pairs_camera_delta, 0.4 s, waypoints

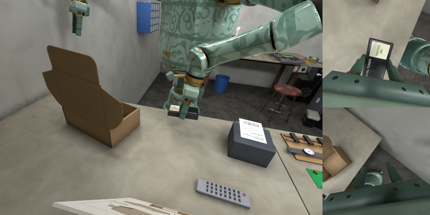R -389 -349 739, -26 88 39, -59 -47 66, 55. L 84 14 623, -20 81 54, 17 -52 84, 57. Base. Camera 414, 6 -85 -53

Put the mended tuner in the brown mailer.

R: position x=+1 y=-1 z=+0 rotation rx=-0.1 ry=+0.0 rz=+0.0 | L: position x=-128 y=-65 z=-19 rotation rx=+1.8 ry=-19.5 rz=-11.9 grip=-10 | base forward=+0 left=+0 turn_left=+0.0
